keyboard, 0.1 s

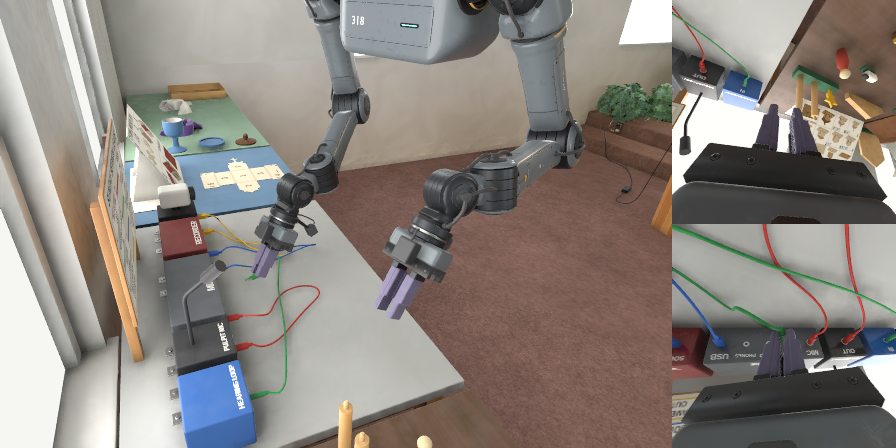R -169 604 846, -40 85 -35, 65 -1 -76, 8. L 96 462 552, -44 82 -36, 64 0 -77, 19. Base. Camera 699, 1 49 87, 100 -2 0

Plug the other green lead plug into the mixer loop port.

R> a9 f4 e5 x8
